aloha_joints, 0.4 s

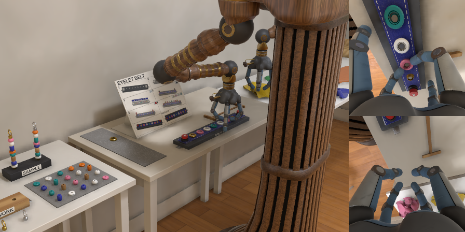R joints 107 90 -122 137 65 -69 103, 317 -497 146, 0 0 -100, 37 -93 0, 42, tips 0 -31 179, 31 1 179, 0 31 179, -31 0 179. L joints -1 57 -103 102 55 -86 -44, 350 -210 29, 0 0 -100, 89 45 0, 29, tips 0 25 162, 120 0 175, 1 -24 162, -119 0 175. Torso joints 481. Base. Camera -725 1727 942, 55 -75 -38, -81 -59 1
[-0.025, 0.996, -1.806, 1.785, 0.953, -1.493, -0.773, 0.15, 0.000, 0.025, 0.162, 0.120, 0.000, 0.175, 0.001, -0.024, 0.162, -0.119, 0.000, 0.175, 1.865, 1.573, -2.134, 2.395, 1.132, -1.199, 1.806, 0.21, 0.000, -0.031, 0.179, 0.031, 0.001, 0.179, 0.000, 0.031, 0.179, -0.031, 0.000, 0.179, 0.481, 0.000, 0.000, 0.000]

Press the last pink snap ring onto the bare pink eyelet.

[-0.025, 0.985, -1.816, 1.764, 0.945, -1.475, -0.785, 0.07, 0.000, 0.005, 0.147, 0.116, 0.000, 0.177, 0.000, 0.005, 0.139, -0.116, 0.000, 0.176, 1.863, 1.575, -2.131, 2.393, 1.137, -1.199, 1.804, 0.21, 0.000, -0.030, 0.178, 0.031, 0.001, 0.179, 0.000, 0.031, 0.179, -0.030, 0.000, 0.179, 0.479, 0.000, 0.000, 0.000]
